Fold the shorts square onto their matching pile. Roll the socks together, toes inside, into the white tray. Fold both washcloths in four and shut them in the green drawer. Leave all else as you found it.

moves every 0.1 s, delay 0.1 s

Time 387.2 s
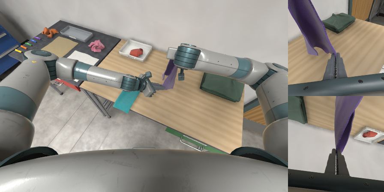C560 R551606381519562576403500525004e619583319 L533650353572562531540500408003e405577332 E500560

R493500495490502503500e492488510 L486487481495492510500
R492501495490502503500e493487510 L487488482495491510500
R493502495490503502500e492486511 L487488481495491510500
R492503494489503503500e492487510 L487488481494491510500
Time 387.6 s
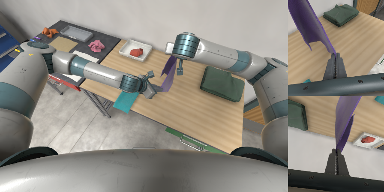C560 R549607379519572567404500527004e616579322 L528646347561572534549500413003e408571335 E500560

R492503494490503503500e493488509 L487488481494492509500
R492504494490502503500e493488508 L487489482494492509500
R492504494490502503500e495489507 L487490482494492509500
R492505494490502503500e494490507 L488490482494491509500
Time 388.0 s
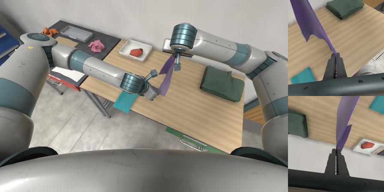C560 R546609378518580557405500530004e614575325 L524642341549580534558500418003e412565338 E500560

R492506494490502503500e494491506 L488490482493491509500
R491507494490502503500e494492506 L488490482493492509500
R491508493490503504500e495493505 L488490483493492509500
R490509493490503504500e495493505 L488491483493491508500
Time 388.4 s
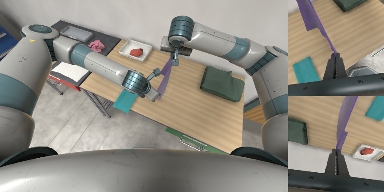C560 R543612376516588545406500533004e612572327 L519639334536588532566500425003e418560340 E500560

R490509493490502504500e494493505 L489491483493491508500
R490510492490502504500e494492505 L488492484492491508500
R490511492490502504500e495494504 L489492484492492508500
R490511492490502504500e495495504 L489492484492492507500
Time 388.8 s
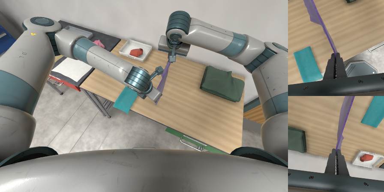C560 R540615374514593535406500535004e611570329 L516636330526593528573500432003e423555342 E500560

R490511492490502504500e496497503 L489493484492491507500
R490512491490503504500e496497503 L489494485492491507500
R489513491490503504500e495498503 L490493485491491507500
R489514491490503504500 L490494486491492506500
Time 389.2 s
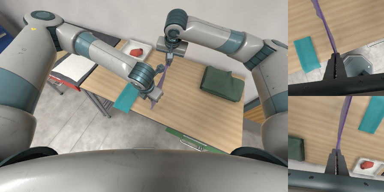C560 R537620372510597524407500538004e609568330 L512634325515597521579500439003e426552343 E500560

R489514491490502504500 L490494485491492506500
R489514491490502504500 L490494486491492506500
R490513491491502504500 L491494487491492505500
R490512491492502504500 L492495488492492505500
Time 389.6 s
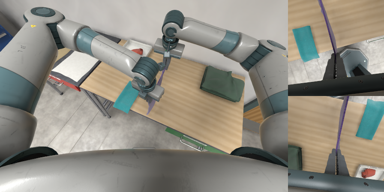C560 R533625369506599512408501540004e607571330 L509632320507599511585500447003e427550343 E500560

R491511491493502504500 L492495489493493504500
R492510493494502503500 L493496490494494504500
R493508494495501503500 L494496492495495503500
R495505495496501502500 L496497494496496502500
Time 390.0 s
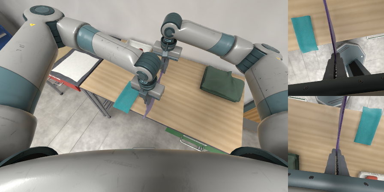C560 R531629367502600503409500542004e606574330 L507631317501600503589500454003e427550343 E500560

R496503496 L497498496497497501500
R498502497 L498499497
hold
R499500498
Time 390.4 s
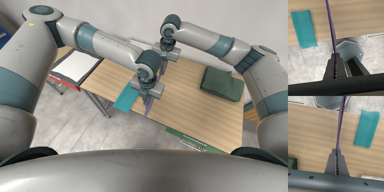C560 R529630366500600500410500543004e605575330 L506631316500600500590500457003e427550343 E500560

hold
hold
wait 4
R502501499 L501501499
R504503499 L504503499
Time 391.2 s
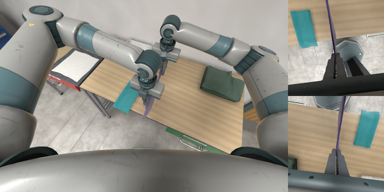C560 R529631366500600500410500543004e605575330 L506631316500600500590500457003e427550343 E500560

R508507499 L508506499
R512510499 L512509499
R515513499 L514513498
R516514498 L516515498
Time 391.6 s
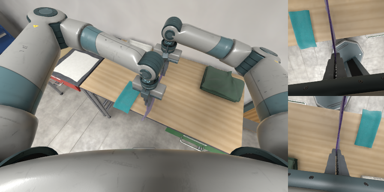C560 R533633366500600500410500543004e608576328 L509633316500600500590500457003e431553343 E500560

R516515497 L516516497
R516516496 L516516496
R514517494500500501500 L514517494
R513518494 L513518493501500501500
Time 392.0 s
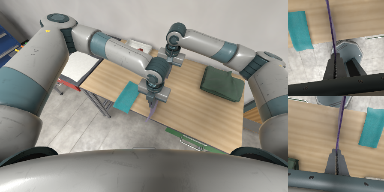C560 R538639365500600500410500543004e613579324 L514639315500600500590500457003e437557343 E500560

R513519493501500503500 L513519493502500503500
R513520492502500504500 L514520492502500504500
R515520492502500504500 L514521492502499504500
R514521492502500504500 L514521492502500504500
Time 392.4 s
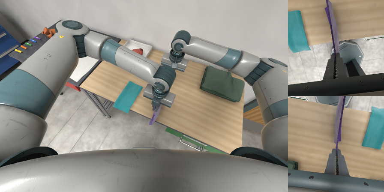C560 R543647362496600502410496543004e619583319 L520647313496600502590505457003e446562343 E500560

R513521493502500504500 L513521492502500503500
R512520492 L512520492502500503500
R512519492 L512519492
R512519493 L512519493501500500500e515512496
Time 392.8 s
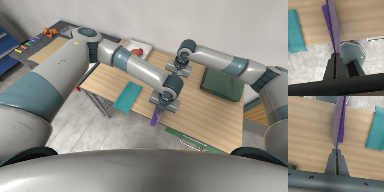C560 R547653361493600503410492542004e624586313 L524653311492600503590509457003e454567341 E500560

R513520493500500499500 L512520493500500498500e512513495
R513520492500500498500 L513521493
R514520492499501497500 L513521492499500497500
R513520492499501497500 L513520492499500497500
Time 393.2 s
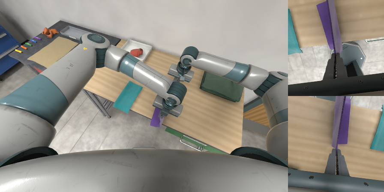C560 R552661359494600503410493543004e627588309 L529661309493600503590507457003e459572339 E500560

R513520492499500497500 L512519492498500496500
R511518493499500497500 L512518493
R510515494499500497500 L510516494499499497500
R509513495499500497500 L509513494499499497500
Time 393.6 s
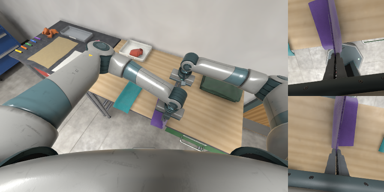C560 R557668356498600501410497543004e628590307 L533668306497600501590503457003e460578337 E500560

R507509496499500497500 L506509496
R504506497 L504506496499500498500
hold
R500501498 L500501498500500499500
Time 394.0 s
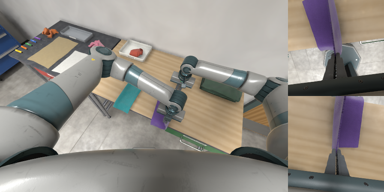C560 R559671355500600500410500543004e628591307 L535671305499600500590501457003e460581336 E500560

hold
hold
hold
hold
R498500500499500499500 L498501499499500498500
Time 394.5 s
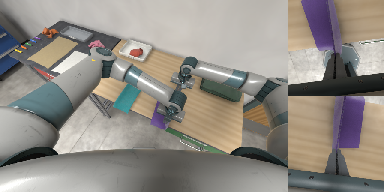C560 R559671355500600500410500543004e628591307 L535671305500600500590500457003e460581336 E500560

R497503500498499497500 L498503499499499497500
R494507500497499494500 L497507499498499494500
R492510500497498492500 L496511499497498492500
R491513500496498490500 L495514498495498490500
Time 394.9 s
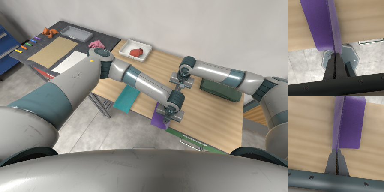C560 R558673355504600498409505542004e623593310 L535673305504600498590496458003e455584336 E500560

R489514501496498488500 L495515498495497488500
R488515501495498488500 L495515499495497488500
R488514501495498487500 L494515499495497488500
R488513501495498488500 L494514499495498488500e462515493
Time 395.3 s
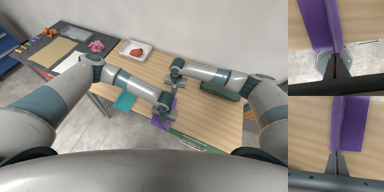C560 R555678356517598492410519539004e612595317 L534678305516598493590482461003e443590334 E500560

R487512502496498488500 L493513499495498487500e461514492
R486512502496497487500 L491513500495498487500
R485513502495497486500 L490513501495498486500
R484512502495498486500 L489513502495498486500
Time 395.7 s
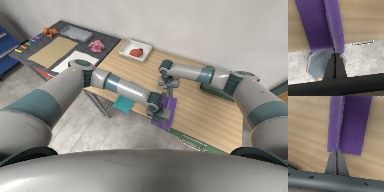C560 R551683357531594487413534535004e597598322 L532683305531594487587467464003e430595331 E500560

R483511503495498487500 L488512502495498486500
R484510503496498488500 L489511502495498487500
R485509503497498489500 L489510501496498488500
R487508502497498489500 L490509501496498489500
